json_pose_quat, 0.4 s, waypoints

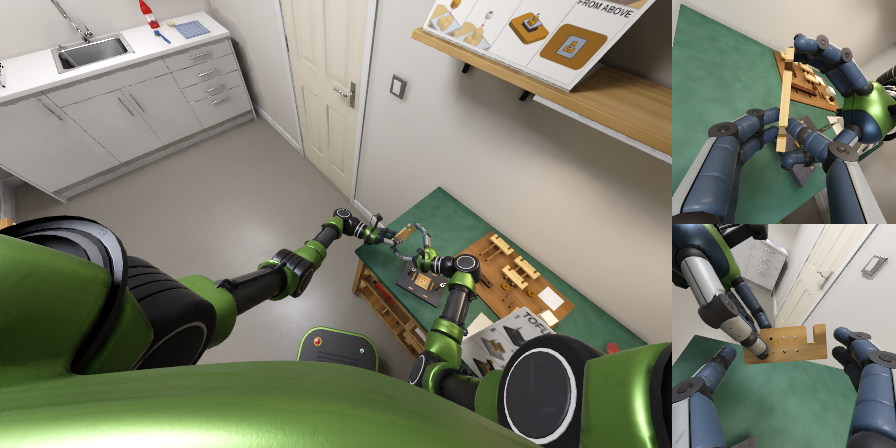R 536 -184 1007, 78 56 -27, 61 -60 53, 108, tips 0 -63 145, 12 62 147, -12 62 147. L 532 -155 991, 17 -91 -37, -79 -36 50, 3, tips 0 9 145, 12 -11 146, -12 -11 146. Base. Head 10 59. Camera 100 11 1783, 50 9 -86, 18 -98 0
{"right": {"position": [0.536, -0.184, 1.007], "rotation": [0.012, -0.658, -0.449, -0.604], "gripper": 0.108, "thumb": [0.000, -0.063, 0.145], "index": [0.012, 0.062, 0.147], "middle": [-0.012, 0.062, 0.147]}, "left": {"position": [0.532, -0.155, 0.991], "rotation": [0.464, 0.761, -0.327, 0.314], "gripper": 0.003, "thumb": [0.000, 0.009, 0.145], "index": [0.012, -0.011, 0.146], "middle": [-0.012, -0.011, 0.146]}, "base": [0.000, 0.000, 0.000], "head": [0.182, 1.038]}

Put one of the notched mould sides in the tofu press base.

{"right": {"position": [0.498, -0.270, 1.019], "rotation": [-0.017, -0.788, -0.366, -0.494], "thumb": [0.000, -0.064, 0.145]}, "left": {"position": [0.519, -0.170, 1.002], "rotation": [0.409, 0.801, -0.312, 0.306], "gripper": 0.000, "thumb": [0.000, -0.004, 0.140], "index": [0.012, -0.002, 0.143], "middle": [-0.012, -0.001, 0.142]}}
